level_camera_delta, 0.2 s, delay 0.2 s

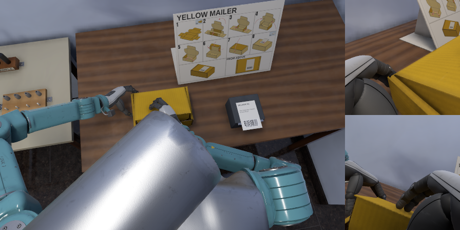R -60 848 304, -56 77 32, -13 -46 88, 46, tips 16 16 124, 21 74 125, 5 81 125. L -150 915 374, 56 82 -12, -20 0 -98, 76, tips 15 -1 125, 21 -93 125, 4 -92 125. Base. Camera 1736, 1 94 34, 100 -1 0

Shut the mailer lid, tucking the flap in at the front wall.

R501508495466500494506t500496500i500504500m500503500 L500500500500500500499t500500500i501502500m500500500 B500500500
